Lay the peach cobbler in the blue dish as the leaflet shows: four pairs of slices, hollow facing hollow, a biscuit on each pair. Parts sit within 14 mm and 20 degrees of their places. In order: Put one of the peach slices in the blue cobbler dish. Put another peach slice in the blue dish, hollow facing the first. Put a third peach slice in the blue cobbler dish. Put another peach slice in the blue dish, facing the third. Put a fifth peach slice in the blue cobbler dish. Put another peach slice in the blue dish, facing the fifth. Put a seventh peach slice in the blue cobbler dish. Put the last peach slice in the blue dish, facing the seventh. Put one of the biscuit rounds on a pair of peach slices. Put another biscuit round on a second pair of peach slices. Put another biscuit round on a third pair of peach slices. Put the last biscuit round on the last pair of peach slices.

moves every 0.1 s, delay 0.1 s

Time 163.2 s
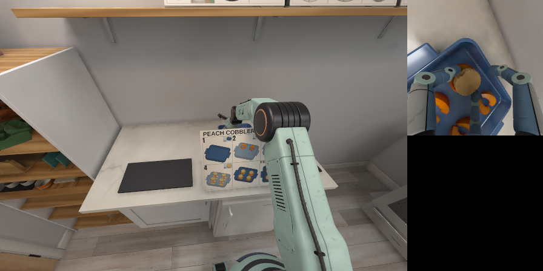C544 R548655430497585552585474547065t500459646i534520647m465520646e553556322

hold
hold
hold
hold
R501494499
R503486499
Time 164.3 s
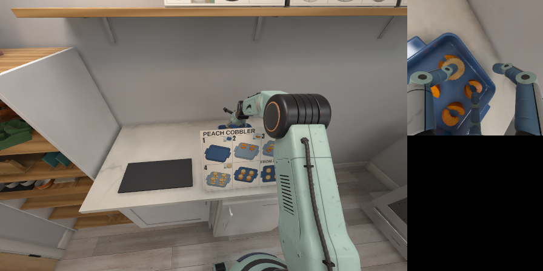C544 R557641429500580560587470539074t500455646i539522647m461523646e557546316

R558474491508510499500
R559478490505511499500
R561481489502511499500
R562484487500511500500
R562486484498511501500
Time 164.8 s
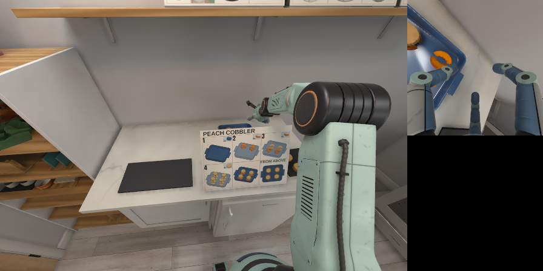C544 R590627424514572568592466518074t500455646i539522647m461523646e567538307

R561491479497511501500
R560494474496512501500
R556499468497512501500
R552505463498512500500
R547511457498511500500
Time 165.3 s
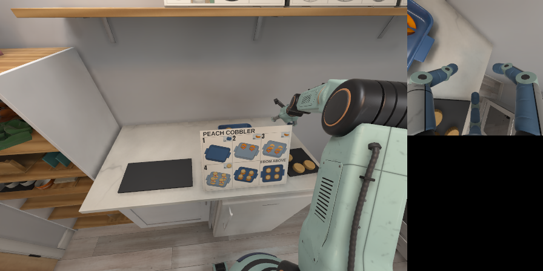C544 R623622412526575561595468499074t500455646i539522647m461523646e577535302

R542517453497511501500
R535521450497511502500
R529525448495510503500
R524529447493510504500
R519531448492509505500
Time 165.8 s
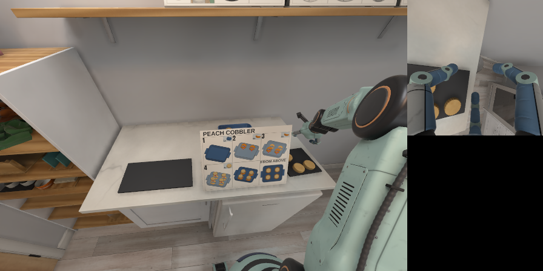C544 R644632386534579551594471482074t500455646i539522647m461523646e584531294

R513530455492508505500
R510529462492507505500
R505522476495504503500
R502515488497502502500
R501507496
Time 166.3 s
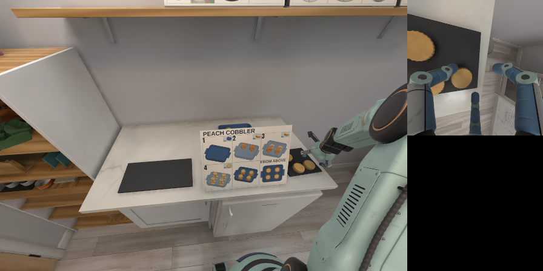C544 R651648363533587536593476473074t500455646i539522647m461523646e589532292

R500503498
R500501499
hold
hold
R500501501
R501502501
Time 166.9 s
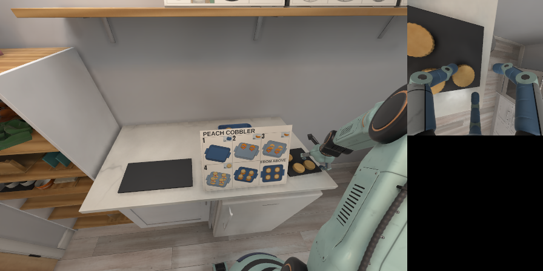C544 R651650362533588534593476473074t500455646i539522647m461523646e590533293

R501503501
R501504501
R501505501
R501505502
R501505502
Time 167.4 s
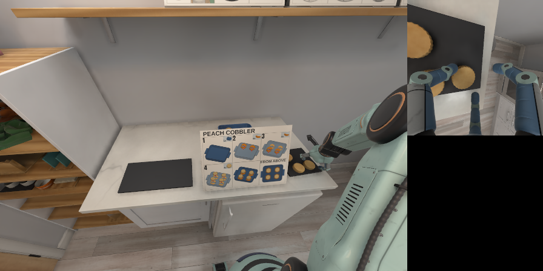C544 R652652362533588534593476473074t500455646i539522647m461523646e591534294

R501505501
R501505501
R501505501
R500506500t500501500i498499500m501499500
R500506500
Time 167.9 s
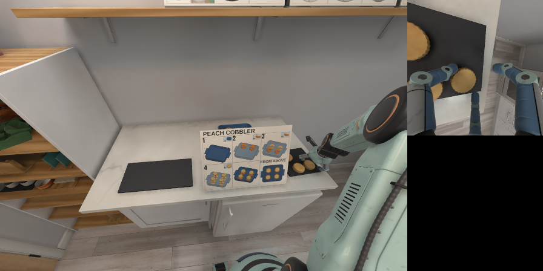C544 R652655363533588534593476473074t500455646i539522647m461523646e592536295

R500505500
R500505500t500501500m502499500
R500505500i498499500
R500505500t500501500
R500504500i499500500
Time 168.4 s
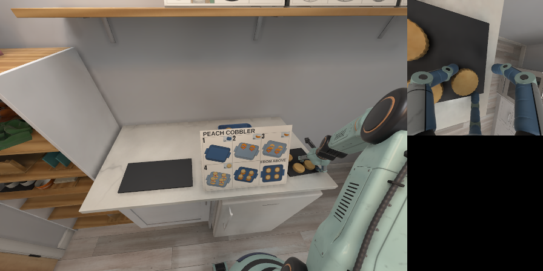C544 R652657363533588534593476473070t500457646i537521647m463522646e593537297

R500504500t500501500
R500503500
R500500500
hold
hold
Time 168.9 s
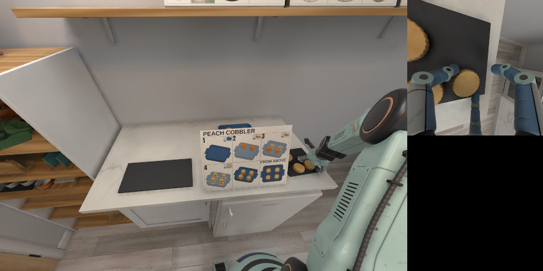C544 R652658363533588535593476473068t500458646i536521647m464522646e593538297

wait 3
R500500499t500501500i498499500m501499500
R500499499500500501500
Rm501499500
R500500500t500501500i499499500m501499500
Rt500504500i496497500m504498500
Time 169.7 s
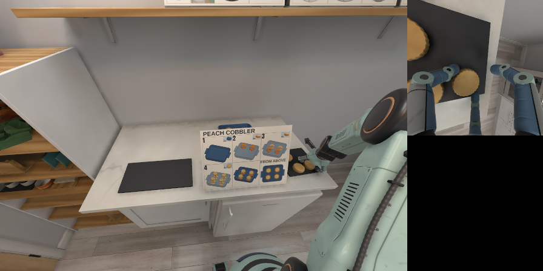C544 R652658363532588534593477473066t500458646i535520647m464521646e593537297

Rt500504500i496497500m504498500
Rt500504500i496498500m504498500
Rt500501500i499500500m501499500
Rt500501500i498499500m501499500
Rm501499500
hold
Rt500501500
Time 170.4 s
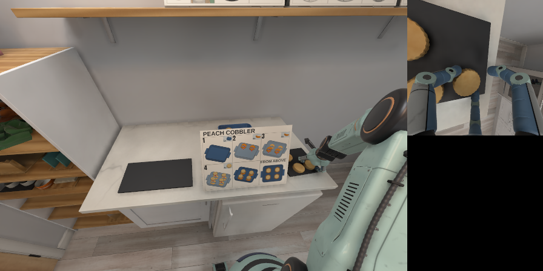C544 R652658363532588534593477473056t500463646i529517647m468518647e593537297

Rm501499500
Rt500501500i499499500
R500499500m501499500
R500493500t500501500
R500486502m502499500
R499473509501499498500t500501500
R496463518503497497500t500501500i499500500
R491458530505495496500
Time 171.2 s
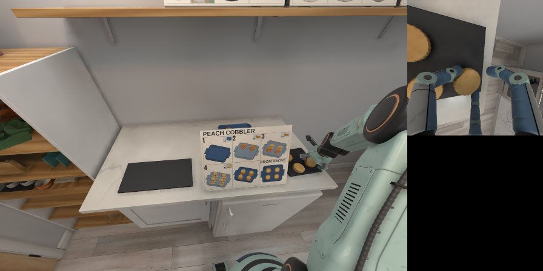C544 R652652365533588535593476473053t500464646i528516647m470518647e591535295

R487456541507493495500t500502500
R483459546507491495500i499499500
R478464548507491495500m501499500
R473468549507491496500
R467472548507490497500
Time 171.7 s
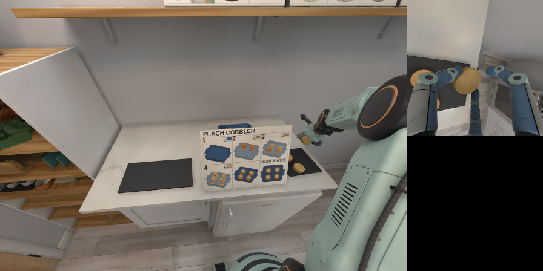C544 R644629387534580549594470482051t500466646i527516647m470518647e583531294

R460478546505489497500t500501500m501499500
R454485541504489498500
R446492534503488499500
R443500525501488500500
R438506517499488500500
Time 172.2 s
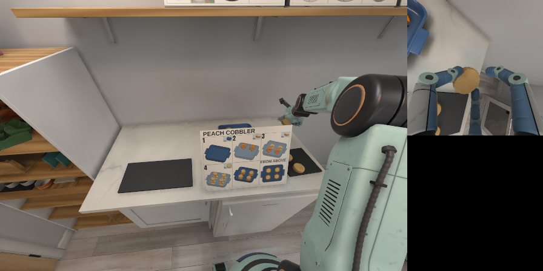C544 R621619410527574562594467499050t500466647i527515647m471517647e575532299

R439512510498489501500t500501500
R439516504496489501500
R438520500494489502500i499500500m501499500
R439523498491489502500
R440525497489489502500
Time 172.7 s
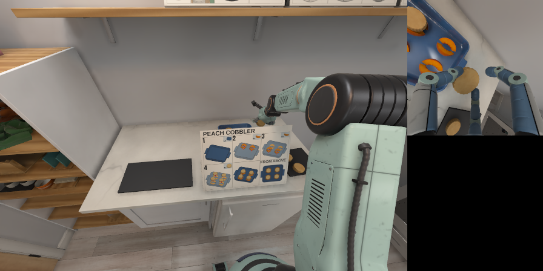C544 R587626415513578562593469520049t500467647i527515647m471517647e565532302

R441527495487489502500t500501500
R444528494486489502500
R453528494486491501500m501499500
R462527494488493501500
R477520496492496501500i499499500
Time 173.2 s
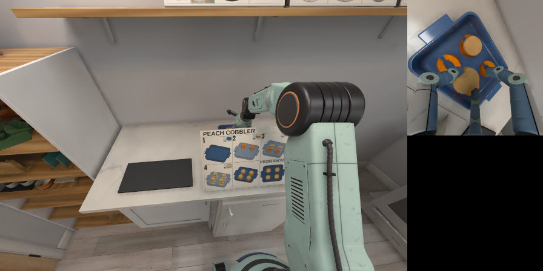C544 R556641411501591542587479544048t500467647i526515646m472517647e556539309

R490513498496498500500t500501500m501499499
R497507499
R499504499
Rm501499500
hold
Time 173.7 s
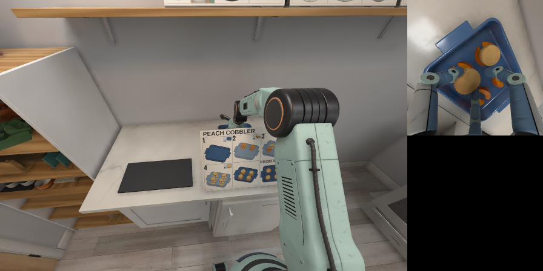C544 R549648410499594535585482549046t500467647i525515646m472516646e553543313

hold
R501502500t500501500
R501505500
R501509500m501499500
R501512499
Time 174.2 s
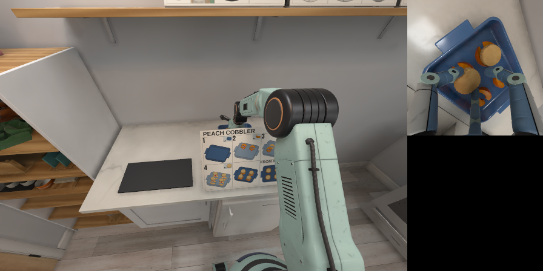C544 R550648410499594535585482549046t500468647i525514646m473516647e553543313

R501513499
R500513500t500501500
R500510500
R500507500
Rt500498500i503502500m498501500
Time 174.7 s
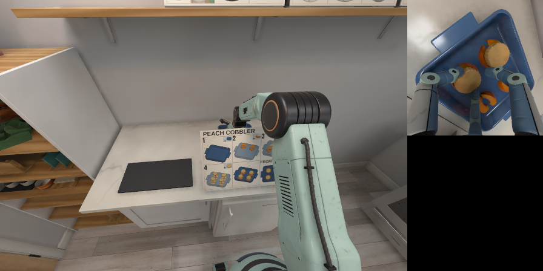C544 R550655409499594535585482549045t500468647i525514646m473516647e553546315

Rt500491500i509505500m492504500
Rt500488500i513508500m489506500
Rt500490500i511506500m490505500
hold
hold
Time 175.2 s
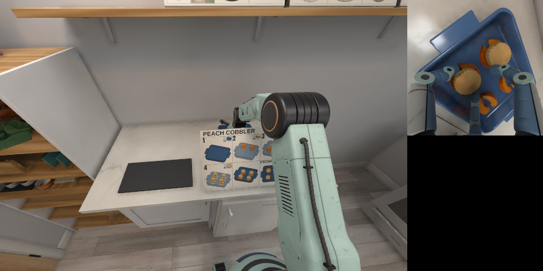C544 R550656409499594535585482549068t500457647i536521647m464521647e553547316

Rm499501500
hold
hold
R500493501
R500484501501500500500
R500470504506500501500
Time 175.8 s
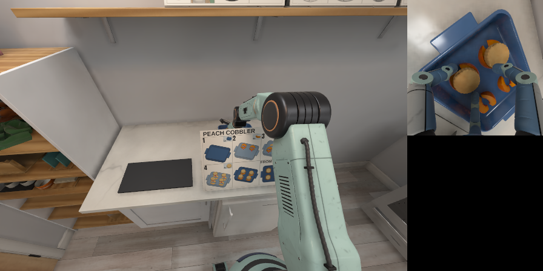C544 R550654410499593536585482549073t500455647i539522646m461522647e553546315

R500459507511500501500
R500452509518500501500
R500450511524500501500
R500455508522500500500
R500462503516500500500
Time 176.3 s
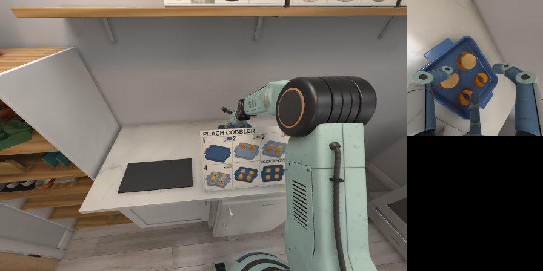C544 R550630415498579562586470542074t500455647i539522646m461523647e554534304

R500472493508500500500
R502480484
R502486484
R501489489501500501500
R500495496
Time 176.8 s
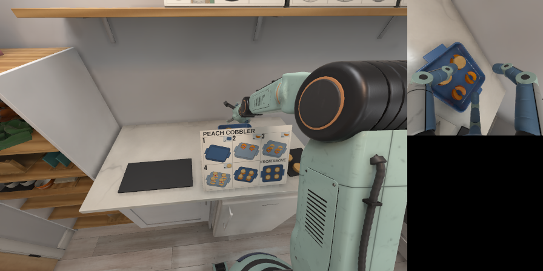C544 R550617410497571570586466538074t500455647i539522646m461523647e554525293

R500498499
hold
R500500500
hold
B500498500
B500495500
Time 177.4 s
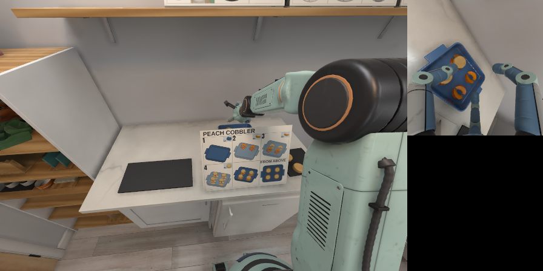C544 R550616410497571571586466538074t500455647i539522646m461523647e555524291

B500492500
B500488500
B500485500
B500482500
B499479499
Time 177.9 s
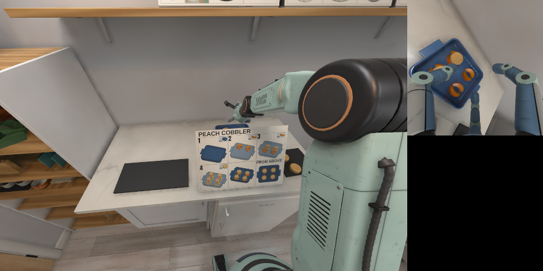C544 R550616410497571571586466538074t500455647i539522646m461523647e554524291

B499476499
B500473500
B500471500
B499469500
B499467500
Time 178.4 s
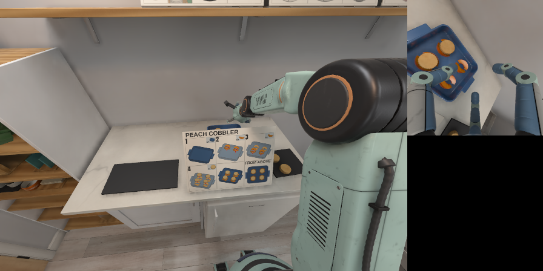C544 R550616410497571570586466538074t500455647i539522646m461523647e553524291

B500465499
B500464499
B499463500
B499462500
B499462499
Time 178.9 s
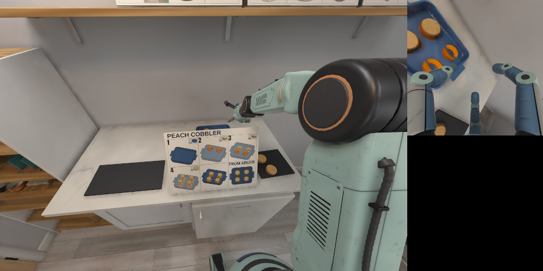C544 R550616410497571570586466538074t500455647i539522646m461523647e553524291

B499462499
B500462500
B500462500
B499463499
B499463499
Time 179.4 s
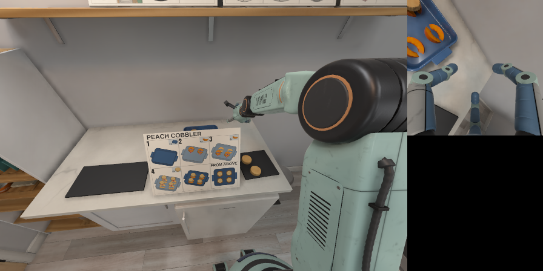C544 R550616410497571570586466538074t500455647i539522646m461523647e553524291

B500464500
B500467500
B499469500
B499470499
B500473499
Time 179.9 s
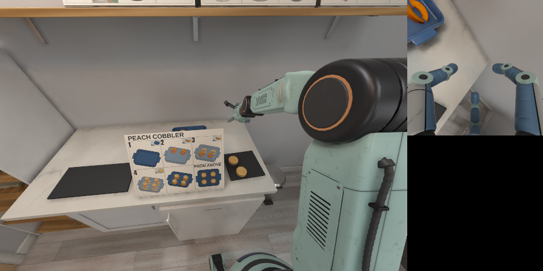C544 R550616410497571570586466538074t500455647i539522646m461523647e553524291

B500476500
B500478500
B500481500
B499484500
B499488500
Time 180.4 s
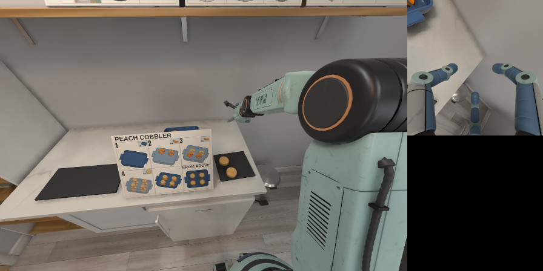C544 R550616410497571571586466538074t500455647i539522646m461523647e554524291

B500491500
B500494500
hold
hold
hold
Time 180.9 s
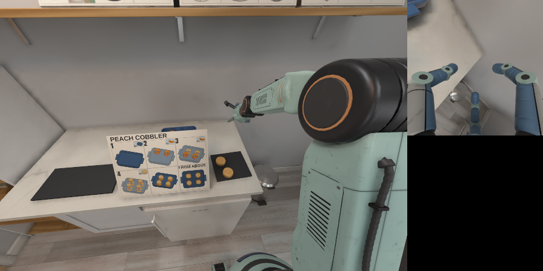C544 R550616410497571570586466538074t500455647i539522646m461523647e554524291

hold
hold
R502502499500500499500
R502504497500499497500
R500508491500496495500
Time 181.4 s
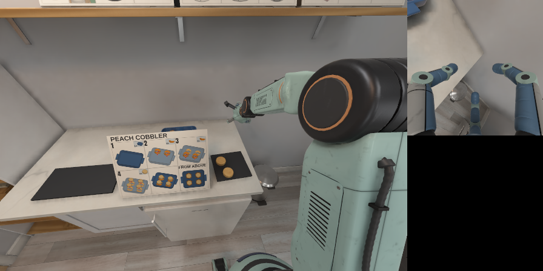C544 R551617409498571570585465538074t500455647i539522646m461523647e555524291

R498512485500494494500
R493516478500491493500
R489518472501488492500
R486519468501485493500
R482521466501483496500
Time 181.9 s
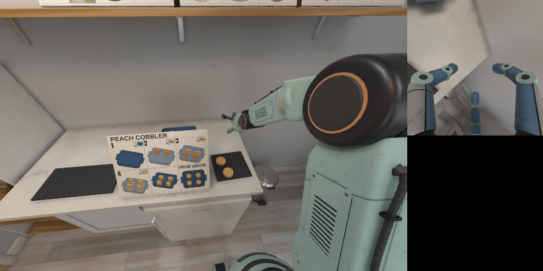C544 R548624398495570571573454551074t500455647i539522646m461523647e554523288

R481521466501483499500
R481521466500483502500
R481522466499482504500
R482523467498482505500
R483523469496483506500
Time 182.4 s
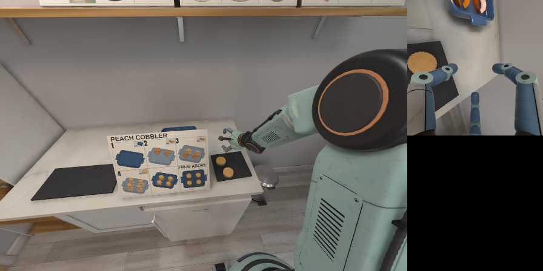C544 R537635379471569566553454571074t500455647i539522646m461523647e555521286

R485524471495484506500
R489523478495488505500
R492522484495491504500
R496515492497495502500
R499509497
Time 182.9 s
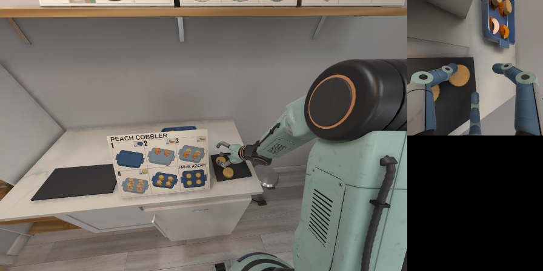C544 R530647366452571552539464585074t500455647i539522646m461523647e557525292

R500505500500499500500
R500503500
hold
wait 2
R500501501
R499503502
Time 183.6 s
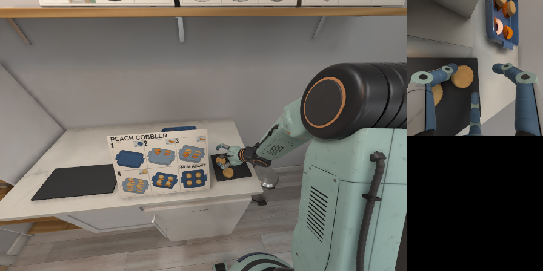C544 R529649366451571551538464586074t500455647i539522646m461523647e558526295

R498504503500499500500
R498505503
R498505502500499500500
R498504502
R498504502500499500500
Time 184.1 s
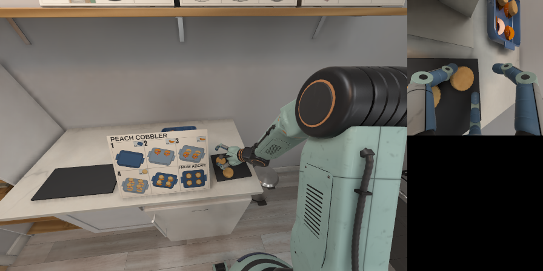C544 R528652367450571550536464586074t500455647i539522646m461523647e558528297

R498504502
R498505502
R499505502t500501500m501500500
R499505501t500502500i498499500m502499500
R500505501t500503500
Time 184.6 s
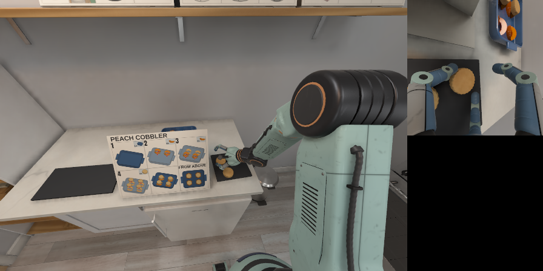C544 R528654368450571550536464586073t500455647i539522646m461523647e557530300

R500506500
R500506500
R500505500
R500504500
R500504500
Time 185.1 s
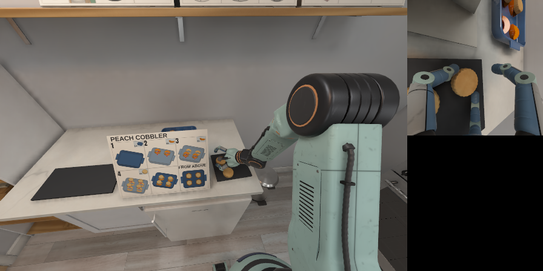C544 R527657368450571550536464586069t500458647i537521647m463522647e557532302

R500500500t500499500
Rt500498500
hold
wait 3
R500500500500499500500t500501500i498499500m502499500
R500499499
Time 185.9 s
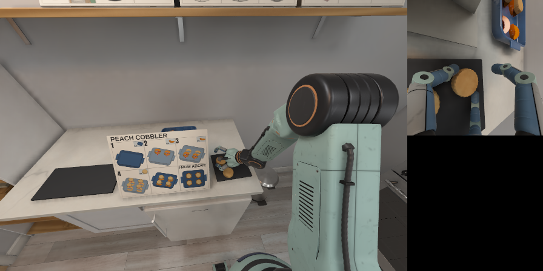C544 R527657368450571550536464586069t500458647i537521647m463522647e557532302

hold
R500500500t500502500m501499500
Rt500505500i496498500m504497500
Rt500505500m505497500
Rt500505500i496498500m505497500
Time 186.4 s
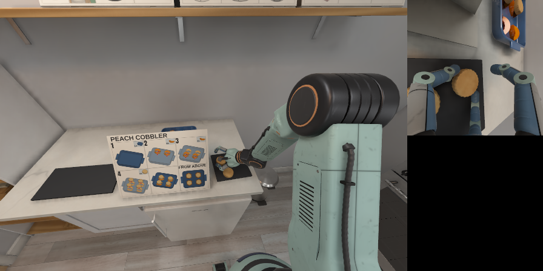C544 R527657368449571549535464587065t500460647i535520647m465521647e557532302

Rt500501500i498499500m502499500
Rt500501500i498499500m502499500
Rt500502500
hold
Ri499499500
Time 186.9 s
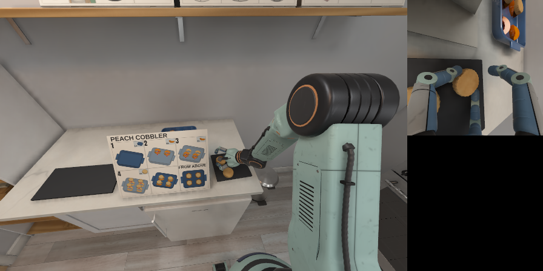C544 R527657368449571549535464587055t500464647i531518647m469518647e557532302

Rt500502500i498499500m502498500
hold
R500499500
R500493501t500502500
R501486502500500501500i499499500m502499500
R504473509502502502500
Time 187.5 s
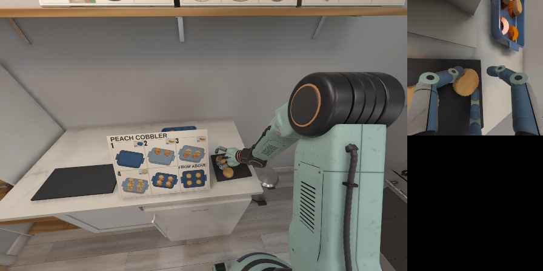C544 R527655368449571549535464587050t500467647i529517647m471517647e557531301

R507464518505505503500i499499500m502499499
R510460531509508502500t500502500
R511463543511510501500i499500500
R506468551510512496500m501499500
R497474553507512491500
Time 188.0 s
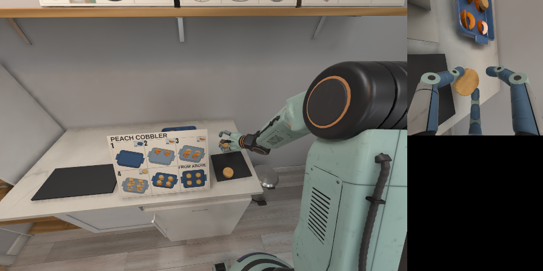C544 R532636385455562565547455576047t500469647i527516646m472516646e558526294

R484478550503512488500i499499500m502499500
R475484542499511488500
R476490527497508492500
R483495514497504496500t500502500m501499500
R489497508498503498500
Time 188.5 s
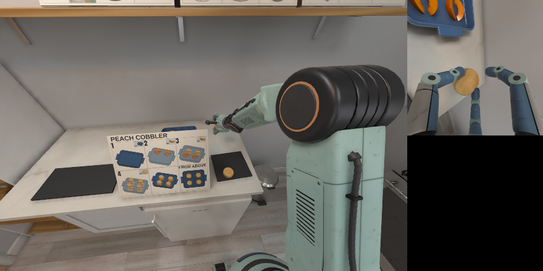C544 R524627406478567571550445567046t500469647i526515646m473516647e549528296

R489499507498502499500i499500500m501498500
R488500507498501499500m502498499
R493499506499501499500
R498499503t500502499i499499500
Rm501499500
